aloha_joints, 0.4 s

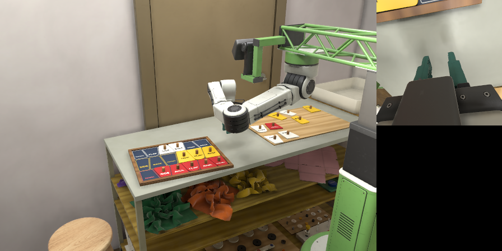R joints -104 78 90 126 -80 -96 -106, 573 218 78, 0 0 -100, 100 -10 0, 33. Torso joints 365. Base. Camera -736 1030 762, 84 -38 -39, -42 -91 -3
[-1.819, 1.369, 1.577, 2.198, -1.400, -1.683, -1.845, 0.35, 0.365, 0.000, 0.000, 0.000]

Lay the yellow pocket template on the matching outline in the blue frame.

[-1.477, 1.346, 1.584, 2.297, -1.397, -1.712, -1.978, 0.35, 0.365, 0.000, 0.000, 0.000]
